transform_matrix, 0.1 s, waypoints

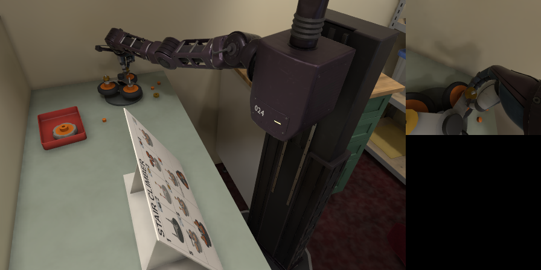R 169 -779 104, 1 0 -100, -64 -77 -1, 22, tips 9 22 104, 20 56 105, 5 57 105, -8 33 51, -18 34 46. Base. Camera 629 372 746, -47 -60 -65, -80 61 2
matrix: 0.766 -0.643 0.005 0.169 -0.643 -0.766 0.002 -0.779 0.003 -0.005 -1.000 0.104; gripper: 0.022; thumb: 0.009 0.022 0.104; index: 0.020 0.056 0.105; middle: 0.005 0.057 0.105; ring: -0.008 0.033 0.051; little: -0.018 0.034 0.046
base: 0.000 0.000 0.000

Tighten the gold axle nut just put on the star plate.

matrix: 0.967 -0.254 0.007 0.167 -0.254 -0.967 0.002 -0.779 0.006 -0.004 -1.000 0.105; gripper: 0.027; thumb: 0.010 0.020 0.104; index: 0.020 0.060 0.105; middle: 0.005 0.059 0.105; little: -0.018 0.034 0.045
